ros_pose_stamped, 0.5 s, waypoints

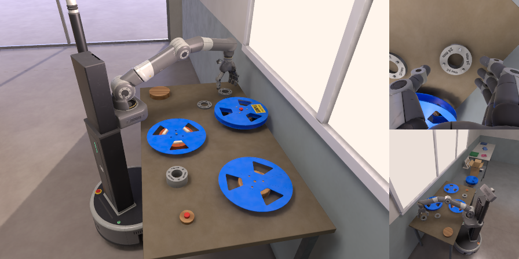R 789 -93 86, 0 0 -100, 100 -3 0, 112, tips 0 -68 176, 30 66 178, 0 67 178, -30 66 178. Base. Camera -477 -1289 937, 51 62 -59, 78 -63 1
pose: {position: {x: 0.7888, y: -0.0933, z: 0.0863}, orientation: {x: -0.719, y: -0.695, z: 0.001, w: 0.002}}
gripper: {position: 0.1117}
thumb: {thumb_x: 0.0000, thumb_y: -0.0683, thumb_z: 0.1757}
index: {index_x: 0.0303, index_y: 0.0659, index_z: 0.1781}
middle: {middle_x: 0.0000, middle_y: 0.0667, middle_z: 0.1780}
ring: {ring_x: -0.0303, ring_y: 0.0659, ring_z: 0.1780}
base: {forward: 0.0000, left: 0.0000, turn_left: 0.000}

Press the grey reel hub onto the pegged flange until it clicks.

pose: {position: {x: 0.7952, y: -0.0915, z: 0.0735}, orientation: {x: -0.719, y: -0.695, z: 0.001, w: 0.002}}
gripper: {position: 0.1123}
thumb: {thumb_x: 0.0000, thumb_y: -0.0679, thumb_z: 0.1752}
index: {index_x: 0.0303, index_y: 0.0663, index_z: 0.1780}
middle: {middle_x: 0.0000, middle_y: 0.0669, middle_z: 0.1776}
ring: {ring_x: -0.0303, ring_y: 0.0663, ring_z: 0.1779}
